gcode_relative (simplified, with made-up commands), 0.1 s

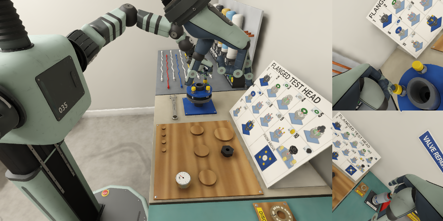R 508 -106 427, -1 0 -100, 100 1 -1, 61, tips 13 -11 103, 13 89 104, 5 37 62, -9 34 56. L 532 481 141, 2 0 -100, -99 -14 -2, 0, tips 17 -37 68, 15 -38 104, 5 -37 63, -8 -34 55. Base. Camera 464 -390 573, -14 79 -59, 99 13 -6

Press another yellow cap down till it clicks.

T1 G91 G1 X0.0 Y0.0 Z0.0 A0.0 B0.0 C0.0 S60.6
T2 G91 G1 X-0.1 Y0.0 Z-1.2
